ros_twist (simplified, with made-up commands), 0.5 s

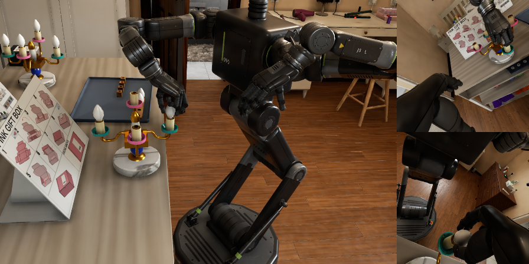R 351 49 1064, 3 -1 -100, -84 54 -3, 27, tips 15 24 124, 24 66 125, 6 67 125, -10 41 65, -22 39 59. L 236 342 1183, 1 0 -100, -94 33 -1, 96, tips 15 12 123, 21 -106 124, 4 -106 125, -13 -107 122, -28 -104 102. Base. Camera 888 991 1652, -48 -70 -52, -84 54 5

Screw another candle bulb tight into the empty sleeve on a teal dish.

right_twist: {linear: {x: 0.000, y: 0.000, z: -0.002}, angular: {x: 0.03, y: -0.03, z: -1.00}}
right_gripper: {position: 0.011}
right_thumb: {thumb_x: 0.002, thumb_y: 0.001, thumb_z: -0.001}
right_index: {index_x: -0.002, index_y: -0.003, index_z: 0.000}
right_middle: {middle_x: 0.000, middle_y: -0.002, middle_z: 0.000}
right_ring: {ring_x: 0.000, ring_y: 0.000, ring_z: -0.005}
right_little: {little_x: -0.001, little_y: 0.000, little_z: -0.006}
left_twist: {linear: {x: 0.001, y: 0.001, z: 0.000}, angular: {x: 0.00, y: 0.00, z: 0.00}}
left_gripper: {position: 0.096}
left_thumb: {thumb_x: 0.000, thumb_y: 0.000, thumb_z: 0.000}
left_index: {index_x: 0.000, index_y: 0.000, index_z: 0.000}
left_middle: {middle_x: 0.000, middle_y: 0.000, middle_z: 0.000}
left_ring: {ring_x: 0.000, ring_y: 0.000, ring_z: 0.000}
left_little: {little_x: 0.000, little_y: 0.000, little_z: 0.000}
cmd_vel: {linear: {x: 0.000, y: 0.000}, angular: {z: 0.000}}
